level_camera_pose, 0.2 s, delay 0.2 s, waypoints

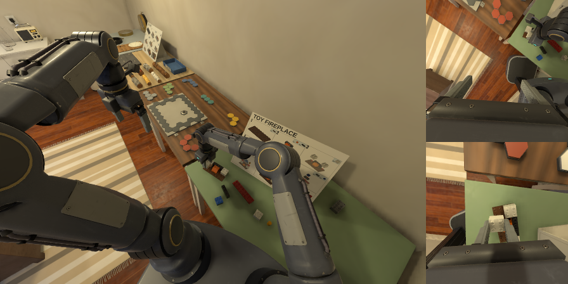R -30 694 447, -1 100 0, 68 0 73, 30. L -262 363 391, 0 100 0, 91 0 -42, 110. Base. Camera 764, 0 76 65, 100 0 0
R493674362499600500568500573030 L434591348500600500591500458110 B500500500

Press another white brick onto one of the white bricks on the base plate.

R496674371499600500560500580000
